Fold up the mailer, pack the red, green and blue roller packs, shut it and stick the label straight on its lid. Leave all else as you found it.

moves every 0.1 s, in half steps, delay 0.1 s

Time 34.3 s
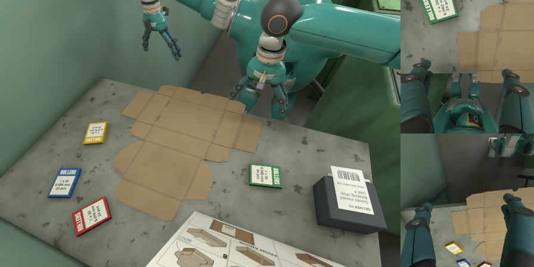C555 R458609425500600499591499458126t500425646i512574647m488574647e453571498 L537606349500600500409500541126t500575645i512426647m488426647e609558330

hold
R500494500e494512495 L500494500e496508494
R500480500e483522487 L500478502e491514493
R500464500498500500500e476522478 L500462502498500500500e487512493
R500456500e478510478 L500454500e488500495
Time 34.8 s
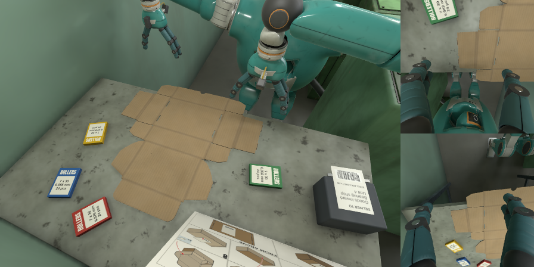C555 R458606425500600499591499458126t500425646i512574647m488574647e451573496 L537602349500600500409500541126t500575645i512426647m488426647e608559329

R500458498e482496477 L500458498500500500500e490492499
R500470498502500500500e486496481 L500474498e492498499
R500488498e491504485 Le492512497
Re495506492
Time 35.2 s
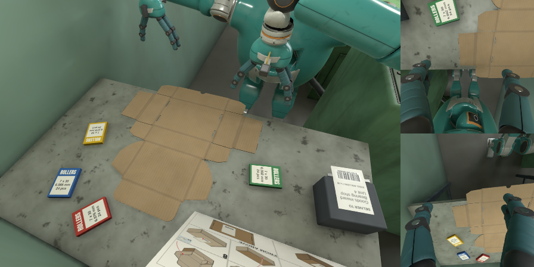C555 R458598425500600499591499458126t500425646i512574647m488574647e447574492 L537595349500600500409500541126t500575645i512426647m488426647e606559328

hold
L500500500500500500500
hold
R500500500 B499500499
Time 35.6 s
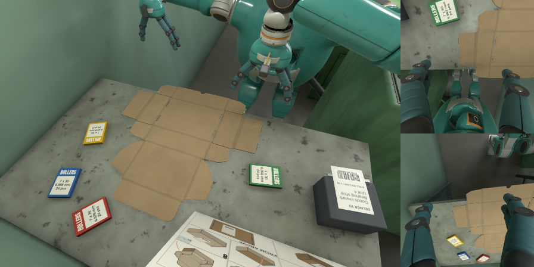C555 R458598425500600499591499458126t500425646i512574647m488574647e447575491 L537595349500600500409500541126t500575645i512426647m488426647e605560328

B492499489
B479499472
L500496506500500500500 B467499455
B461499447
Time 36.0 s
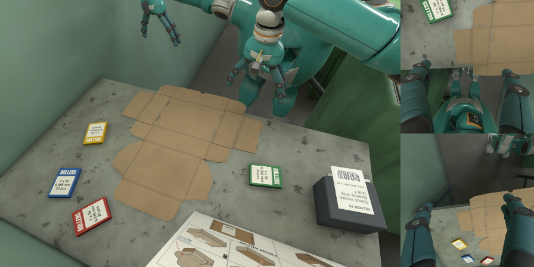C555 R458598436500600500588499453126t500425646i512574647m488574647e450575500 L534596356500600501411500546126t500575645i512426647m488426647e602560331

B462499449
B471499461
B485499479
hold
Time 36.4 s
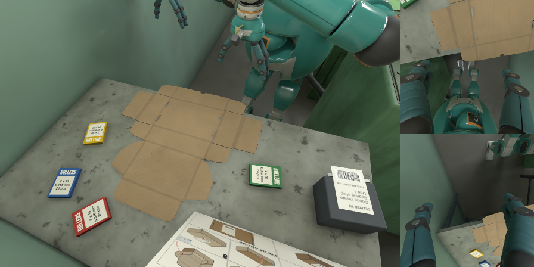C555 R464598468500600498581499442126t500425646i512574647m488574647e465575533 L528595378500600500418500558126t500575645i512426647m488426647e591560343

hold
hold
hold
L502498504
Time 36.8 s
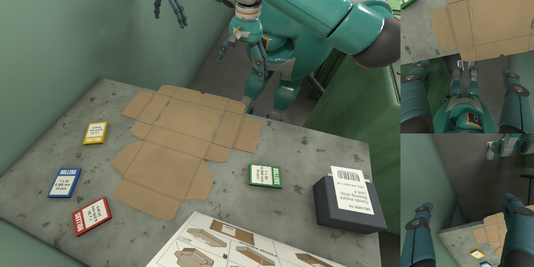C555 R464598467500600499581499442126t500425646i512574647m488574647e466575534 L528595377500600501419500558126t500575645i512426647m488426647e590560344

hold
hold
hold
hold
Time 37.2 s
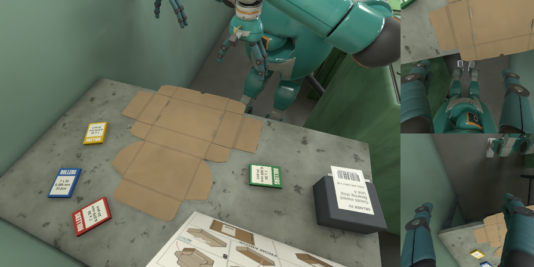C555 R464598467500600499581499442126t500425646i512574647m488574647e466575534 L528595377500600501419500558126t500575645i512426647m488426647e590560344

hold
R500500498500498500500
R498502496498496498500
R496504494496492498500
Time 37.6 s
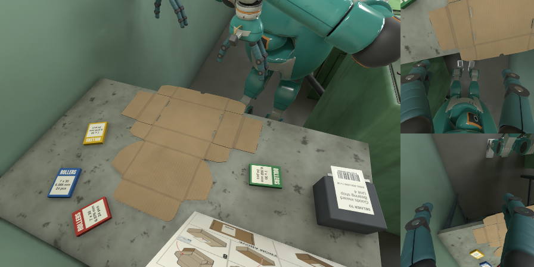C555 R464598467500600499582499443126t500425646i512574647m488574647e466575534 L528595377500600501419500558126t500575645i512426647m488426647e590560344

R493506491496488498500e496512498
R491508487494484499500e494518495
R489510483492478497500e494520495
R486512481490474497500e496518496
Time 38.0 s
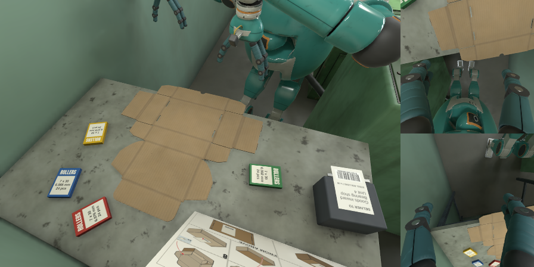C555 R462599465502600495587496451126t500425646i512574647m488574647e465577534 L528595377500600501419500558126t500575645i512426647m488426647e590560344

R484512475488472497500e493518493
R484516471488468497500e491524491
R481516467486464499500e489526487
R481518463484460499500e489530483 Le500500500
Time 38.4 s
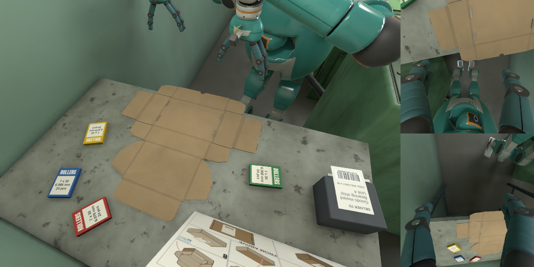C555 R459603459507599487596490473126t500425646i512574647m488574647e464581532 L528595377500600501419500558126t500575645i512426647m488426647e590560344

R480518457482456501500e488530481 Le502498500
R480522455480454502500e488532479
R482522449480450504500e486532473
R481522443479448508500e483534465
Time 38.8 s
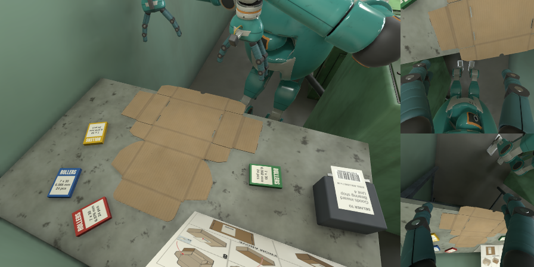C555 R455607450512597477599489507126t500425646i512574647m488574647e461587528 L528595377500600500419500558126t500575645i512426647m488426647e590560344

R483522437479446510500e483530463
R484522433477442512500e482528457
R486520429477440514500e482522453
R490522427477440516500e484524453
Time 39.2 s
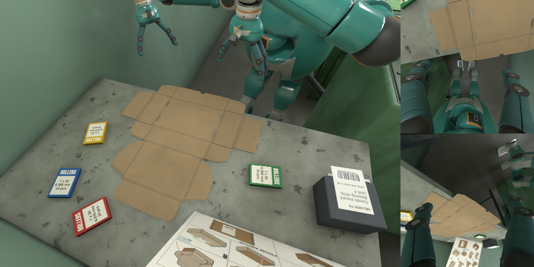C555 R451611436517593468587501548126t500425646i512574647m488574647e457593519 L528595377500600500419500558126t500575645i512426647m488426647e590560344

R494518422477438518500e484520449
R495516418478438522500e483514443
R497514416478438526500e485510445
R501512418478438528500e487504445
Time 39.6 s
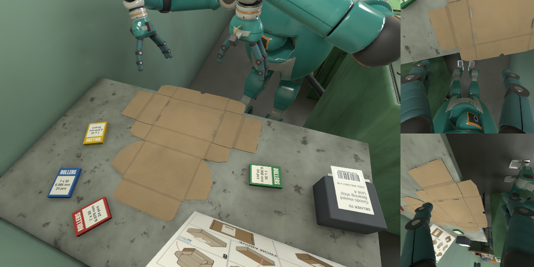C555 R449615419520590462555522580126t500425646i512574647m488574647e453597507 L528595377500600500419500558126t500575645i512426647m488426647e590560344

R503510419480438528500e487498443
R505506419480438530500e489494441
R505502421481440534500e491488443
R508500425483440534500e493482444
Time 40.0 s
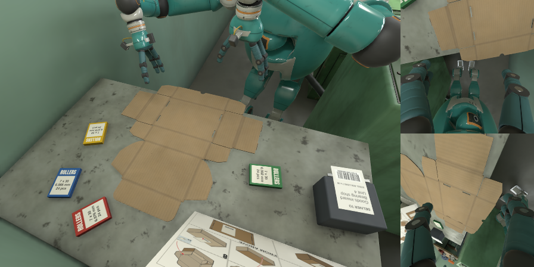C555 R450617401519589458507541591126t500425646i512574647m488574647e450596494 L528595377500600500419500558126t500575645i512426647m488426647e590560344

R508500429487442533500e494476446
R506496433487446535500e496474448
R505494437489450535500e498474454
R505490443489452535500e500472456
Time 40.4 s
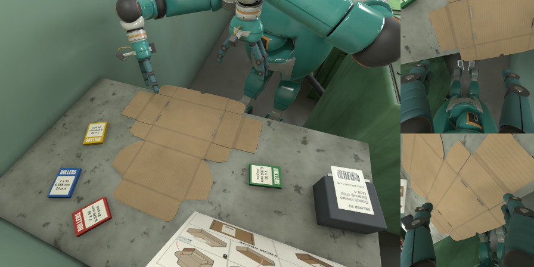C555 R451617385514589457458545579126t500425646i512574647m488574647e449592482 L528595377500600500419500558126t500575645i512426647m488426647e590560344

R504490450491454533500e501470462
R504488453493458531500e503474462
R500490458494462529500e503476466
R501488464496466526500e504472472
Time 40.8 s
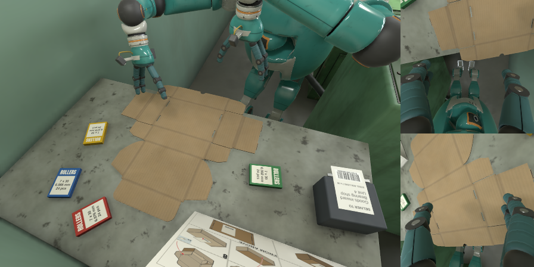C555 R452615374507589455425535557126t500425646i512574647m488574647e449586472 L528595377500600500419500558126t500575645i512426647m488426647e590560344

R499490470498472524500e504476476
R500486474496476522500e504478480
R498492480498480518500e503484486
R499492486499484514500e503486488
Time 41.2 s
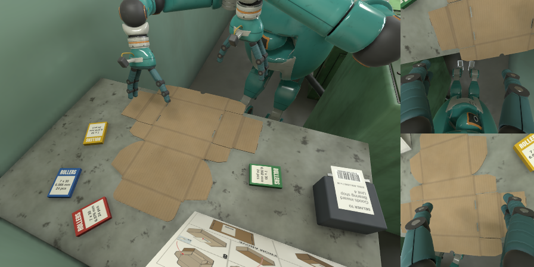C555 R452612368501589454410521539126t500425646i512574647m488574647e450581467 L528595377500600500419500558126t500575645i512426647m488426647e590560344

R499496490499490510500e501492494
R500494494499494506500e500492500
hold
hold
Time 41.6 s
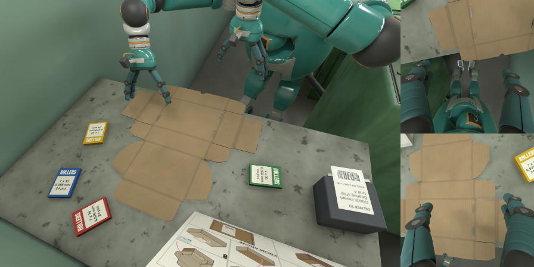C555 R452612366498589454407515532126t500425646i512574647m488574647e451578465 L528595377500600501419500558126t500575645i512426647m488426647e590560344

hold
R500500500
R498502498 L498502496
R487512493 L488514477495496506500e512488497
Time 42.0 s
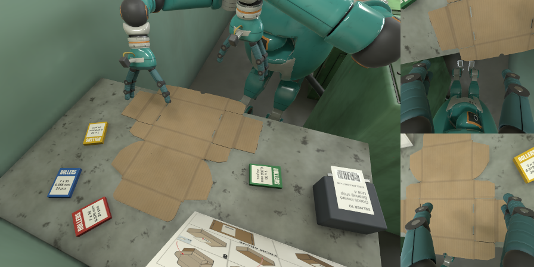C555 R451611366498589454407515532126t500425646i512574647m488574647e451578465 L528595377500600500419500558126t500575645i512426647m488426647e590560344

R473524488 L474530450487490513500e528476494
R469530485 L462544425482486520500e531482491
R473534484 L454556409478484524500e527510486
R479530486 L452554404476482528500
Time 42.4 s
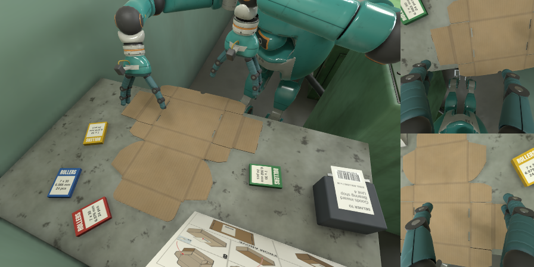C555 R446617364498589454407515532126t500425646i512574647m488574647e451580463 L521603365490599490414497552126t500575645i512426647m488426647e594558343

R487532487 L452554404476482528500
R493534489 L454558409476484526500e507548485
R493530491 L457560415478486524500
R495528490 L466566433485490517500
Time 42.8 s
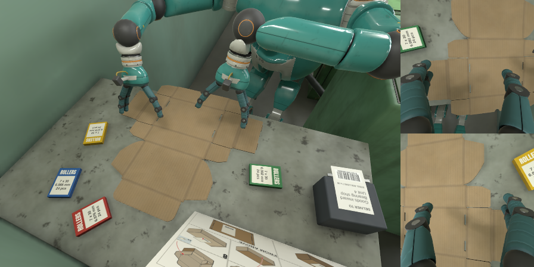C555 R443624361498589454407515533126t500425646i512574647m488574647e452583461 L511615344475592471410488542126t500575645i512426647m488426647e597565340

R497526490 L478568454491494511500
R497532490 L488564471
R497530490 L490552481
R498518494500500498500 L495530490
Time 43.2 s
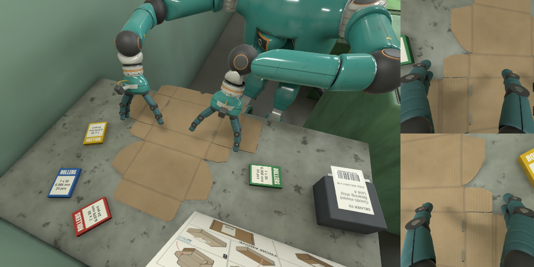C555 R442630359498589454407515533126t500425646i512574647m488574647e452587459 L506629335470589465409485539126t500575645i512426647m488426647e597574339

hold
L500500500
L500500500
hold
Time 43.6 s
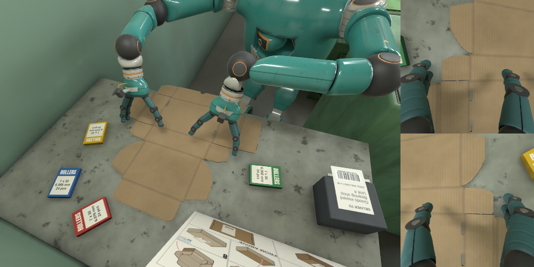C555 R442631358499589454407516533126t500425646i512574647m488574647e452588458 L506631334470589465409485539126t500575645i512426647m488426647e596576338

hold
hold
R504500506 L506500500
R507500511500502500500 L510500499
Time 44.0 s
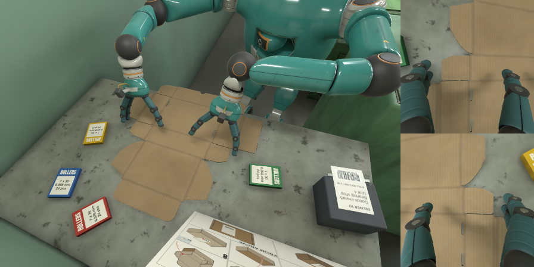C555 R442631358499589454407516533126t500425646i512574647m488574647e452588458 L506631334470589465409485539126t500575645i512426647m488426647e596576338

R505500510
hold
hold
R498500500
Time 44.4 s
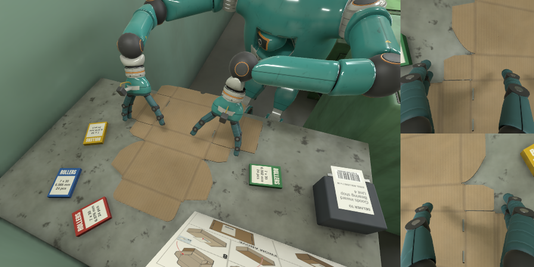C555 R443632360498589454407516533126t500425646i512574647m488574647e452588460 L507631334470589465409485539126t500575645i512426647m488426647e598576338

hold
hold
R500502500 L500502502
R500506500 L500508500
